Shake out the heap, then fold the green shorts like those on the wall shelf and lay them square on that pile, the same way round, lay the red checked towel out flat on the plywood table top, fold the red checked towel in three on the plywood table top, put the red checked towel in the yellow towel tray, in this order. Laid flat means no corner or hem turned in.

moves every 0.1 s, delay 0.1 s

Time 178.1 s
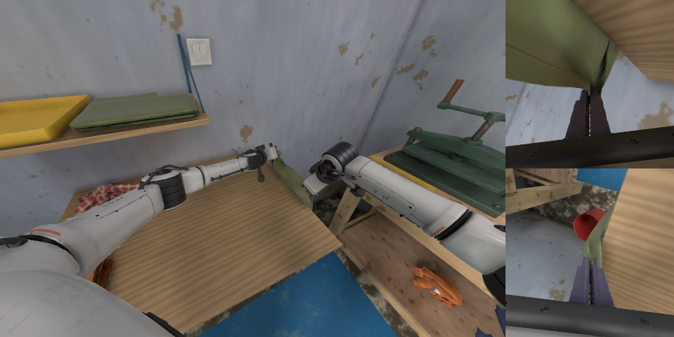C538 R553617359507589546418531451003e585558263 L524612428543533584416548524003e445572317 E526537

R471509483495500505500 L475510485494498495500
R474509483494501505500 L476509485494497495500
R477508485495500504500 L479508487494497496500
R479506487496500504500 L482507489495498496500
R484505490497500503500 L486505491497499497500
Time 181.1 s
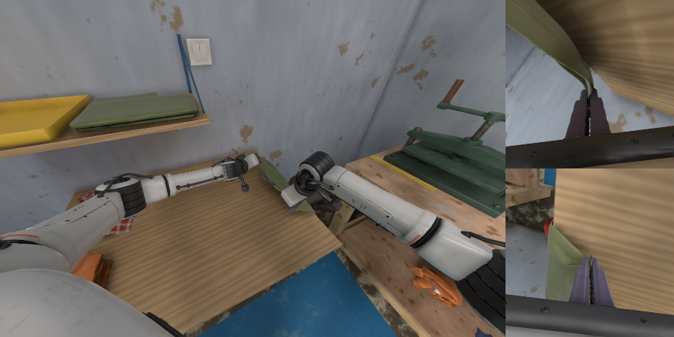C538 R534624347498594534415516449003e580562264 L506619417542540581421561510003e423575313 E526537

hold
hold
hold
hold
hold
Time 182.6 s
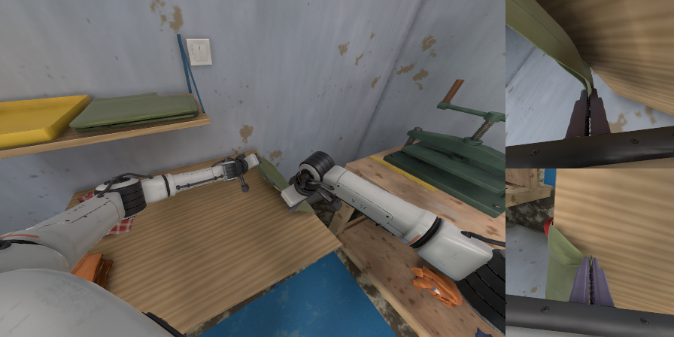C538 R534624347498594534415516449003e580562264 L506619417542540581421561510003e423575313 E526537

hold
R496499497 L495500498
R491500495499500501500 L491500495499499499500
R486501491498500502500 L486500492498498498500
R482501489497500502500 L484501490497498498500
R479501487496501503500 L480502488497497497500
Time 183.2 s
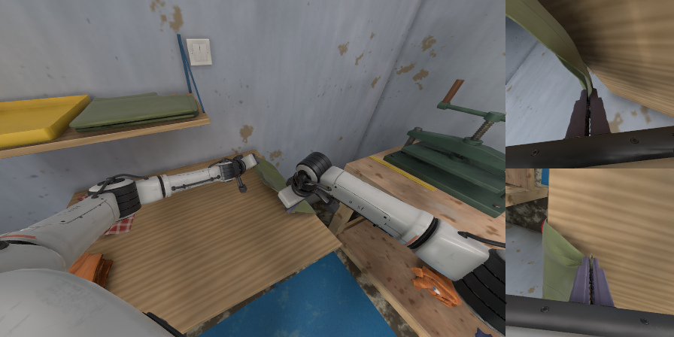C538 R531624345497594533415515449003e579563264 L503619415541541581422562508003e419574311 E526537

R476501485495501503500 L478501487497497497500
R474501484495501504500 L476502486497497497500
R474501483496501504500 L475501485496497496500
R474502483496501503500 L475502485496497497500
R473501483495500503500 L475501485497497497500
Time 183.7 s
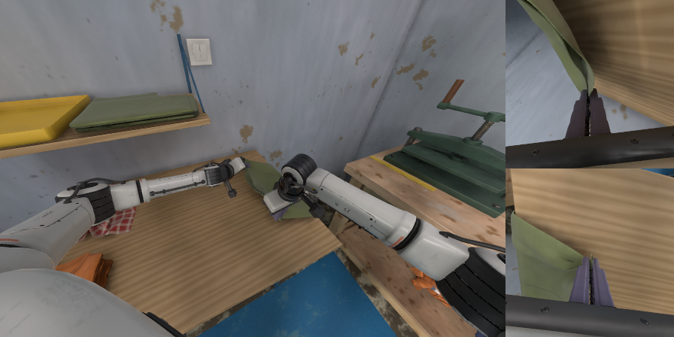C538 R518625337492596525413506450003e575564265 L490620407540544581426567500003e407573306 E526537

R474501484495501504500 L475502485496497496500
R475501484496501504500e488508501 L475502485496497496500
R474501484496501503500 L476502485496497497500
R474502483495501503500 L476502485496497497500
R475502484495501504500 L476502486497497497500
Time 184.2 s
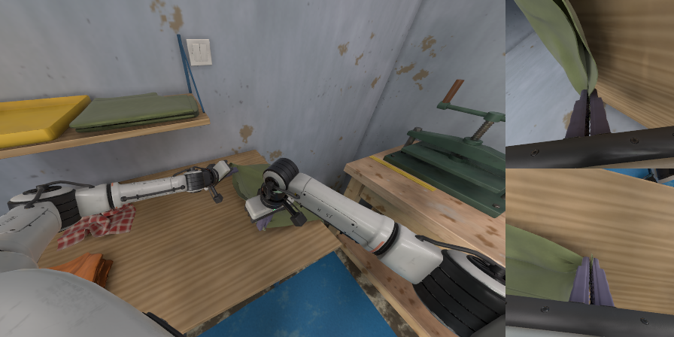C538 R504625328487598518412497452003e568567266 L477621399538547580430571491003e395569299 E526537

R476501485496501504500 L477502486497498497500
R478501486496501503500 L479501488497498497500
R481501488497500503500 L482501490497497497500
R486501491498500502500 L486502491
R489500493498500501500 L490501494498499499500
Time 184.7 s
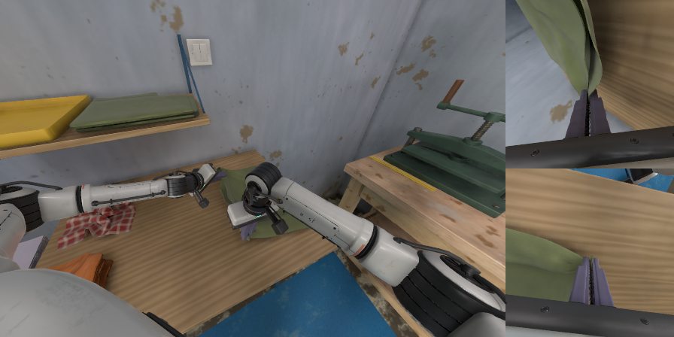C538 R492626320482598511412489454003e562569266 L465622392537549579435575484003e386564293 E526537

R494500496 L495500497
R498500499
R500500500500500501500
hold
hold
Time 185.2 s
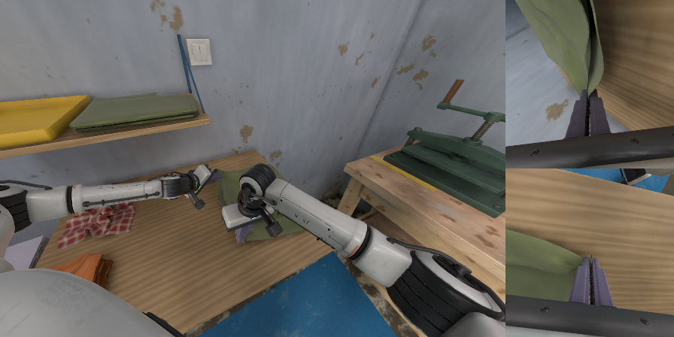C538 R489626318482598509412488454003e561569266 L463623390537550578436575482003e384562292 E526537

hold
hold
hold
hold
hold
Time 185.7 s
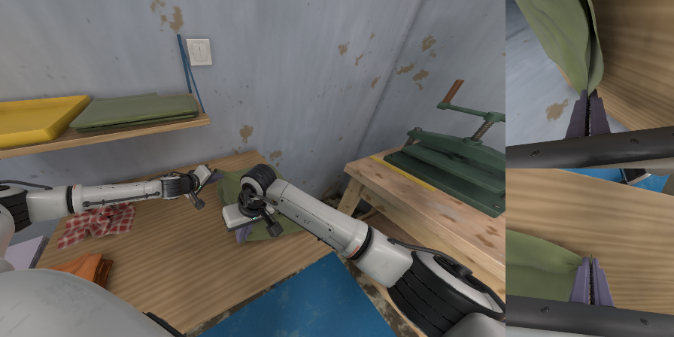C538 R489626318481598509412487454003e561569266 L463623390537550578436575482003e384562292 E526537

hold
hold
hold
hold
hold
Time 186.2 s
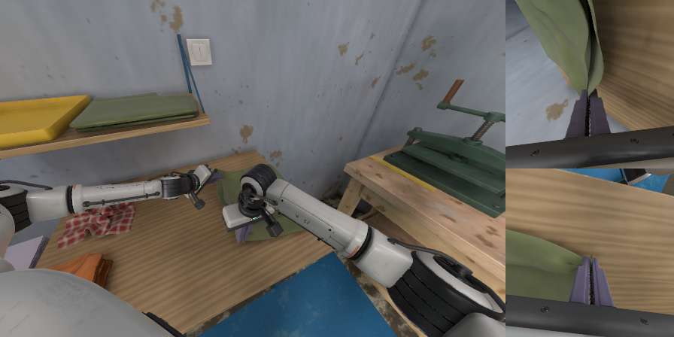C538 R489626318481598509412487454003e561569266 L463623390537550578436575482003e384562292 E526537

hold
hold
hold
hold
hold
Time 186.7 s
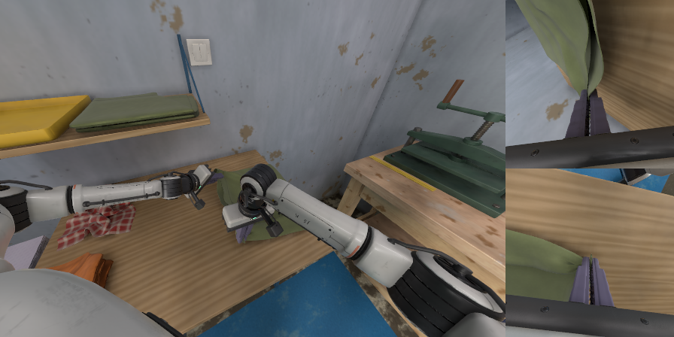C538 R489626318481598509412487454003e561569266 L463623390537550578436575482003e384562292 E526537

hold
R500499499 L501500500 B500500501
B500500503
R501500499 L501500500 B501500504
R501500499 L502500500500501500500 B501500505
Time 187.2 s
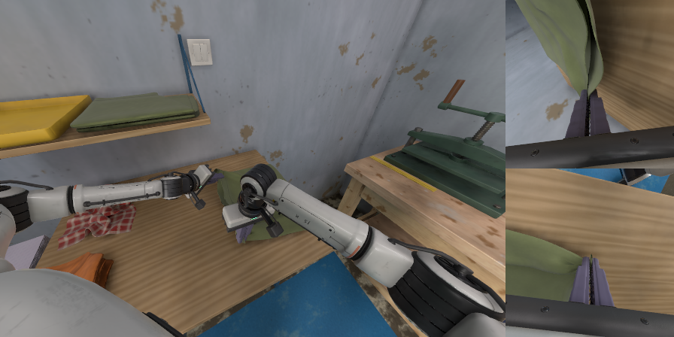C538 R490626318481598509412487454003e561569266 L463623390537550578436575482003e384562292 E526537

R502500499500501500500 L504500500 B501500506
R503500499 L506499500 B501500508
R504500499500501501500 L507499500501501500500 B501500509
R505500499500502501500 L508500500500502500500 B501500510
R505500498500502500500 L510500500500502500500 B501500511
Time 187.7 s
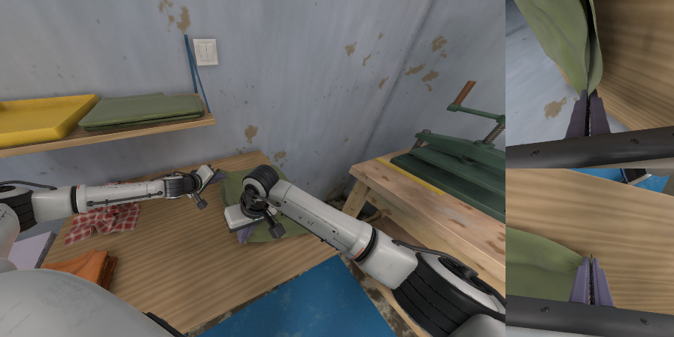C538 R491626318481598509411487455003e563570266 L466623390538550578436575483003e385563292 E526537

R506500498500502500500 L512499500 B502500512
R507500498500502500500 L512500500500502500500 B502500513
R508500498500502500500 L514500500500503500500 B502500514
R509499498500503500500 L515500499500502500500 B502500516
R510499498499503500500 L516500499500502500500 B502500517
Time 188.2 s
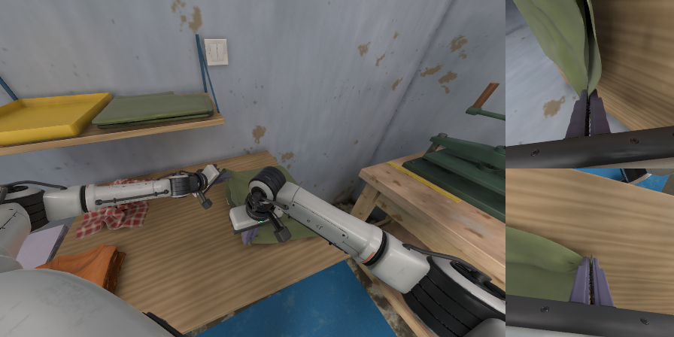C538 R494626317482598510410488459003e566570265 L471623390541550576435575486003e388565294 E526537

R510500497499503501500 L518500500500503500500 B502500517
R511500497500503501500 L519500499500503500500 B502500518
R511500497500503500500 L520500498500503500500e509502508 B503500519
R512500496500503500500 L521499499500504500500 B503500520
R512500496500504500500 L522499499500504500500 B503500521
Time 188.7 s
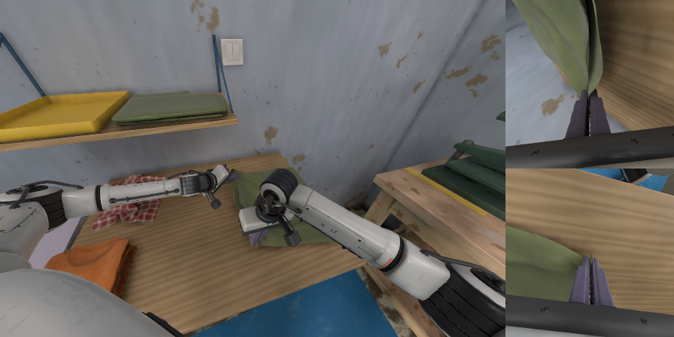C538 R501626316482598511407487465003e572571263 L482623390545550574434575489003e393567298 E526537

R513500496500504500500 L523500497500504500500 B503500521
R513499495500504500500 L524500497500504500500 B503500522
R514500495500504500500 L525500497500504500500 B503500523
R514500495499504500500 L525500496500504500500 B503500523
R514500494499504500500 L526499496500504500500 B503500523
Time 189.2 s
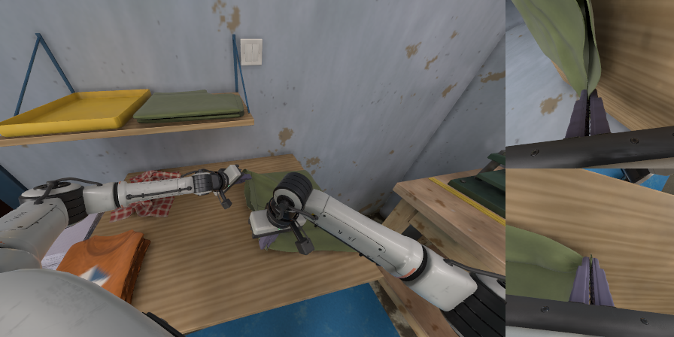C538 R508626313483598513405488472003e579573260 L496623388551550570434575494003e399570303 E526537

R515500493500505500500 L527500496500504500500 B503500524
R515500493500505500500 L527500495500504499500 B503500524
R515500493500504501500 L527500494500505499500 B503500524
R515500493500504501500 L527499494500505500500 B503501524
R515500493500505500500 L528499493500505500500 B504501525
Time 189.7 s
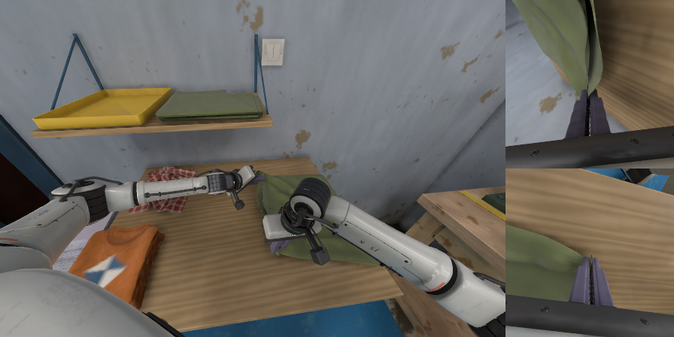C538 R516626310484598514403487480003e586574256 L510623386557550565434575500003e407572307 E526537

R515500492499505500500e510505491 L528500492500504500500 B504500525
R516500492499505500500 L528500492500504500500 B503500525
R517500491500505500500 L529500491500505500500 B503500524
R515499491500504500500 L527499491500505500500 B503500524
R514500491500505500500 L527500490500505500500 B503500524
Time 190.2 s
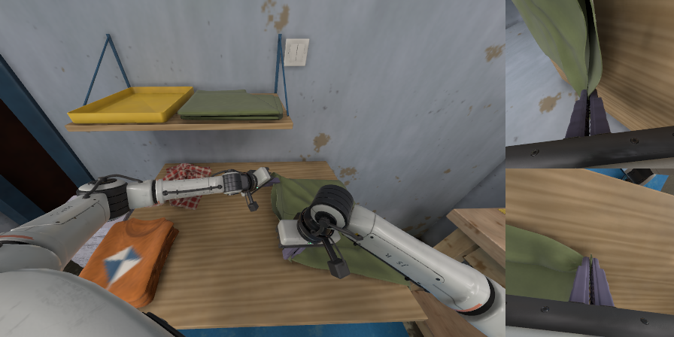C538 R525626306486598515401487490003e593576251 L526622382563550560434575506003e417574311 E526537

R514500491500505500500 L527500490500505500500 B503500524
R514500491500505500500 L527500490500504500500 B503500524
R514500491500504500500 L526500489500504500500 B503500523
R513500490500504500500 L525499489500505500500 B503500523
R513500490499505500500 L525499489500505500500 B503500522
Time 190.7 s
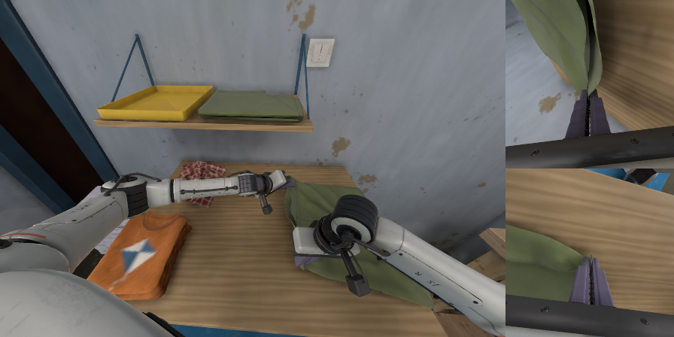C538 R533626301487598517401487498003e600577245 L541623376568550554435575512003e426574314 E526537

R513500490499505500500 L524500489500504500500 B503500521
R512500490500504500500 L524500488500504500500 B503500520
R512500491500504500500 L523500488500504500500 B503500520
R511500491500504500500 L522500488500504500500 B503500520
R510500491500504500500 L520500489500504500500 B502500519
